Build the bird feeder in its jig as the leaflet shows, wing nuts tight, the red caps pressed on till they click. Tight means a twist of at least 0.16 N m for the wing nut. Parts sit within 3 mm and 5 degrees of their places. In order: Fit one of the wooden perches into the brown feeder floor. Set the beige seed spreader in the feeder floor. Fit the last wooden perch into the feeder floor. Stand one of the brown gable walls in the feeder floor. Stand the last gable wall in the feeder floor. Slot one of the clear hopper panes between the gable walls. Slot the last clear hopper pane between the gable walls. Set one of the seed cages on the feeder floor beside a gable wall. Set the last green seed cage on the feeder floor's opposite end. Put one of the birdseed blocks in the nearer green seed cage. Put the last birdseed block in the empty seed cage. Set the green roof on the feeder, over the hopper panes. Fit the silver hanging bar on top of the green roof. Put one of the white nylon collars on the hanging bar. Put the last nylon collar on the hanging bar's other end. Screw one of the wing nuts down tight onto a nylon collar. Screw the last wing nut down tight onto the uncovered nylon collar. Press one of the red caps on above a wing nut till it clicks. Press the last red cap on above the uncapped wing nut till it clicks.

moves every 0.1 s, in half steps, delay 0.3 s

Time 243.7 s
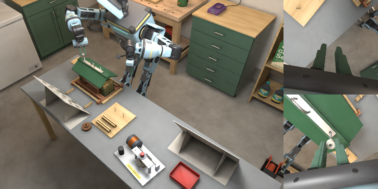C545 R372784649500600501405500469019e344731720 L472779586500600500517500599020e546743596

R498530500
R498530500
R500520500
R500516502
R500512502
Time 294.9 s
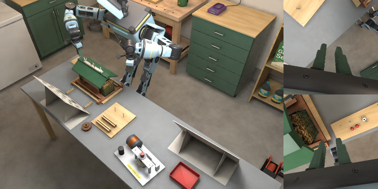C545 R352811682500600501435500576024e333745757 L472779586500600500517500599020e546743596

R463568558500462500500e505530556
R465576562502464500500e507530550
R463562554498464502500
R467566556500464500500
R476552544500472500500
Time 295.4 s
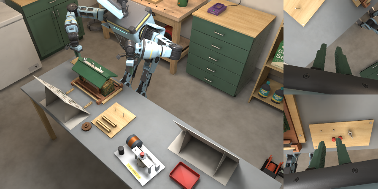C545 R342831698501600501413500548024e334753772 L472780586500600500517499599020e546743596

R482534530500480500500
R490518516
hold
R500500500500500502500
hold
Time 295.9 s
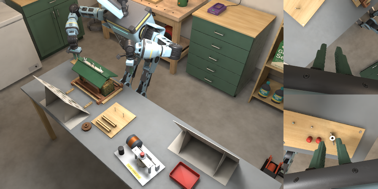C545 R335844710501600501403500524024e336758780 L472779586500600500517500599020e546743596

R500500498500500500500
hold
R500502500
R500520500
R502540498500498500500
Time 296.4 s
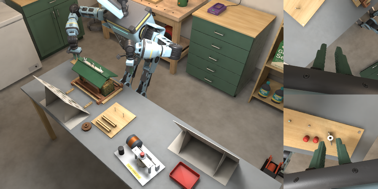C545 R335844710500600501403500524024e336758780 L472779586500600500517500599020e546743596

R502542498
R500534500
R500518502
R500506500
hold
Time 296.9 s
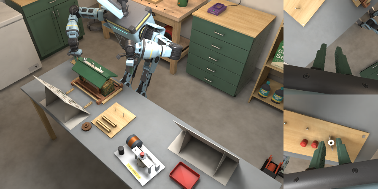C545 R336852710500600501403500523024e335761777 L472779586500600500517500599020e546743596

hold
R500498500500500500483
hold
R500500500
hold
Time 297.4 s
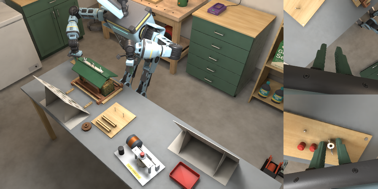C545 R336853710500600501403500523020e335761777 L472779586500600500517500599020e546743596

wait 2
R500478500
R502452498500498500500
R508436490500490500500e502476508
R516432480500480500500e498470494
R522438470502470500500e494474484
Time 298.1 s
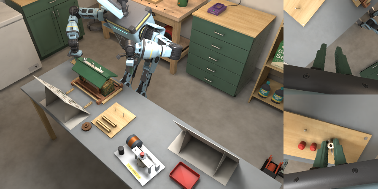C545 R336848710500600500403500523013e336760779 L472779586500600500517500599020e546743596

R526448466502464500500
R528454464500462498500
R530454462500462498500
R530456462500462500500
R528456462500460500500
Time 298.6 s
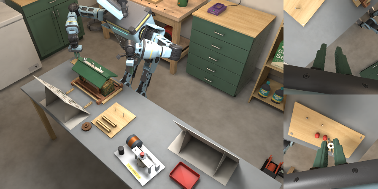C545 R341834703500600501400500498013e335753774 L472779586500600500517500599020e546744596

R528456464500462500500
R528454464500462500500
R528454462500462500500
R528456464500462500500
R528454462500462498500e500472460
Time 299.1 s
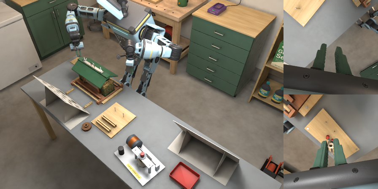C545 R349821693500600501407500462013e333748765 L472779586500600500517500599020e546744596

R528454462500462498500e504470458
R528456464500462500500
R530458464500462500500
R528458462500462500500
R528464464500462500500
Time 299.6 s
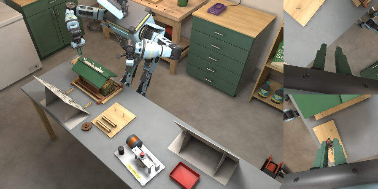C545 R357809683501600501427501431013e334741753 L472779586500600500517500599020e546743596

R528470464500462500500
R528476464500462500500
R528478462498462500500e512484456
R530480462500462500500e512486456
R530480464500462500500e512486460
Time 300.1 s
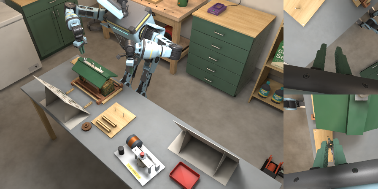C545 R365799672500600501457501410013e336736742 L472779586500600500517500599020e546743596

R528480464500462500500
R528480464498462500500
R528482464500462498500
R528482462500462500500
R528484462500462500500
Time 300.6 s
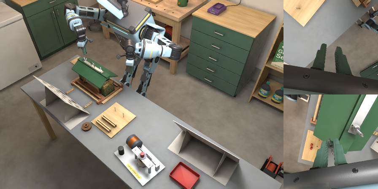C545 R373792661500600501496501400013e340733730 L472779586500600500517500599020e546743596

R528488464500462500500
R530490464498462500500
R528492464498462500500
R528492464500462500500
R528492464500464500500e524494462
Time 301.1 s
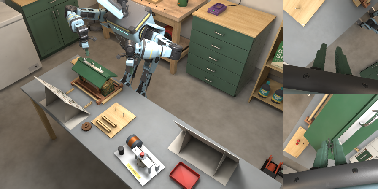C545 R380789652500600501529501404013e344733718 L472779586500600500517500599020e546743596

R530492462500464500500
R530492462500462500500
R528496464500462500500
R526496464498462500500
R528500464498462500500
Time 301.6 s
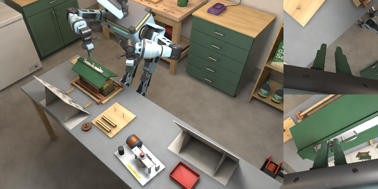C545 R388786642500600501561501421013e351733707 L472779586500600500517500599020e546743596

R530500464500462500500
R530498462500462500500
R528498462500462500500
R528500464498462500500
R528500464498462500500
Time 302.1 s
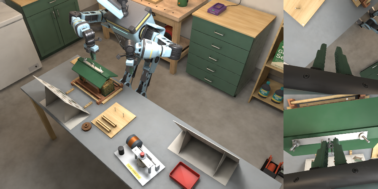C545 R396786632501600501585500448013e359735697 L472779586500600500517500599020e546743596

R528498464500462500500
R528498464500462502500
R528498464498462502500
R524500468498468500500
R520500474500474500500
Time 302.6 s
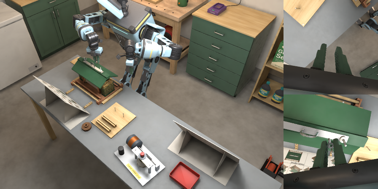C545 R404785622501600501598500482013e369737688 L472779586500600500517500599020e546743596

R510500486500486500500
R504500496
hold
hold
R498512500
